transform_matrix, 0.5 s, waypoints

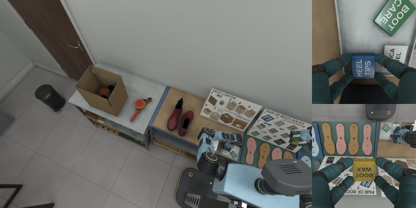R 422 -244 493, 0 0 -100, -1 100 0, 35, tips 18 -25 131, 19 26 131, -19 26 131, -19 -25 131. L 397 2 39, 0 0 -100, -100 4 0, 35, tips 19 25 131, 19 -27 131, -19 -26 131, -19 25 131. Base. Camera -128 443 1482, 41 17 -89, 38 -93 0
right matrix: -1.000 -0.010 0.002 0.422 -0.010 1.000 0.004 -0.244 -0.003 0.004 -1.000 0.493; gripper: 0.035; thumb: 0.018 -0.025 0.131; index: 0.019 0.026 0.131; middle: -0.019 0.026 0.131; ring: -0.019 -0.025 0.131
left matrix: -0.042 -0.999 -0.001 0.397 -0.999 0.042 0.002 0.002 -0.002 0.001 -1.000 0.039; gripper: 0.035; thumb: 0.019 0.025 0.131; index: 0.019 -0.027 0.131; middle: -0.019 -0.026 0.131; ring: -0.019 0.025 0.131
base: 0.000 0.000 0.000

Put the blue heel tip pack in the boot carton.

right matrix: -1.000 -0.010 0.003 0.422 -0.010 1.000 0.004 -0.244 -0.003 0.004 -1.000 0.493; gripper: 0.020; thumb: 0.018 -0.018 0.129; index: 0.019 0.015 0.128; middle: -0.019 0.014 0.128; ring: -0.019 -0.014 0.128
left matrix: -0.249 -0.968 0.001 0.407 -0.968 0.249 0.001 0.001 -0.002 0.000 -1.000 0.125; gripper: 0.020; thumb: 0.019 0.017 0.129; index: 0.019 -0.014 0.127; middle: -0.019 -0.015 0.127; ring: -0.019 0.014 0.128
